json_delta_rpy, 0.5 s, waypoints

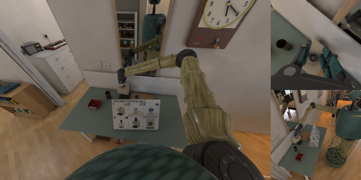R 917 -175 997, 57 -4 -82, -6 -100 0, 37. Base. Head -21 44. Camera 127 -30 1628, 67 -26 -70, -36 -93 0

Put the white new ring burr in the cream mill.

{"arm": {"position": {"x": 0.1, "y": -3.9, "z": -9.3}, "rotation": {"roll": 0.0, "pitch": 0.0, "yaw": -0.5}, "grip": 0.25}, "head": {"pan": 0.1, "tilt": 0.0}}
